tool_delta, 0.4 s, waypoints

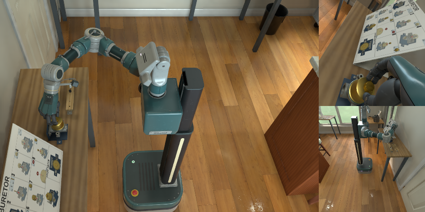R -361 1210 777, 0 100 -1, -13 -1 -99, 26, tips 15 27 124, 24 67 126, 6 67 125, -10 40 66, -21 39 60. Base. Camera 2193, 8 81 59, 100 -9 0

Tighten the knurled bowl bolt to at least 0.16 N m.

R499501501499500397490t500504501i500494500m500494500r500500500l500500500 B500500500
